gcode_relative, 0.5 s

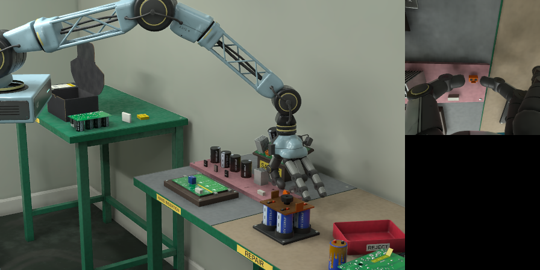R 922 -140 29, 3 -7 -100, 48 -88 8, 30, tips 0 -27 157, 30 124 157, 0 26 160, -30 124 157. Base. Camera 536 -2034 748, 6 96 -27, 100 -7 0

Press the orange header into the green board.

G91 G1 X-3.1 Y-4.3 Z-12.2 A0.0 B0.0 C0.0 S26.9
